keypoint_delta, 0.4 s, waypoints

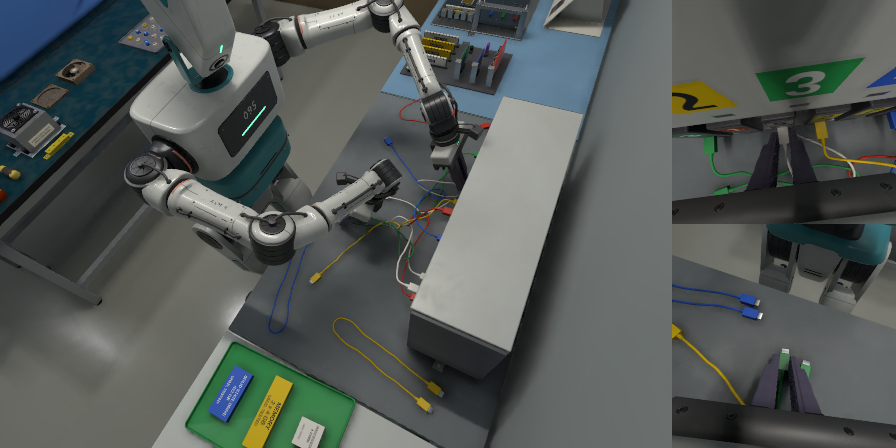R -93 950 591, -44 89 13, 28 0 96, 16. L 238 907 655, 33 92 -18, -46 -1 -89, 16. Base. Camera 968, -11 85 52, 99 13 0

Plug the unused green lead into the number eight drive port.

R503481498507502514498502483 L500500500494500487507500512 B500500500
